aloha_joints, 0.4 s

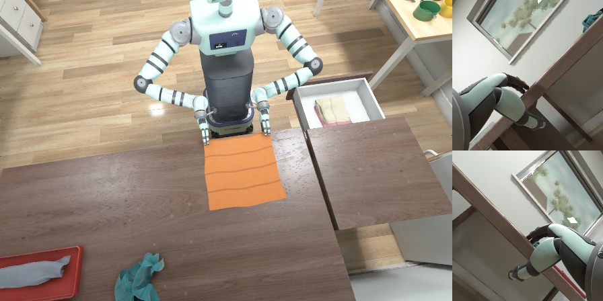R joints 64 63 -75 120 1 -88 130, 601 -189 780, 71 -1 -71, 71 0 71, 69, tips 12 0 105, 18 81 105, 4 81 105. L joints 75 51 -84 116 9 -99 136, 605 111 781, 71 -1 -70, -70 1 -71, 68, tips 13 0 105, 18 -81 105, 3 -81 105. Torso joints 121. Base. Camera 1089 -127 1756, -39 2 -92, 16 99 -4
[1.306, 0.894, -1.465, 2.016, 0.153, -1.726, 2.370, 0.84, 0.013, 0.000, 0.105, 0.018, -0.081, 0.105, 0.003, -0.081, 0.105, 1.123, 1.104, -1.316, 2.095, 0.009, -1.533, 2.278, 0.85, 0.012, 0.000, 0.105, 0.018, 0.081, 0.105, 0.004, 0.081, 0.105, 0.121, 0.000, 0.000, 0.000]

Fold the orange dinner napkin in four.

[1.271, 0.901, -1.451, 2.070, 0.155, -1.775, 2.366, 0.65, 0.013, 0.000, 0.105, 0.018, -0.077, 0.105, 0.004, -0.077, 0.106, 1.091, 1.113, -1.306, 2.142, 0.011, -1.570, 2.278, 0.66, 0.013, 0.000, 0.105, 0.018, 0.075, 0.106, 0.003, 0.075, 0.105, 0.121, 0.000, 0.000, 0.000]
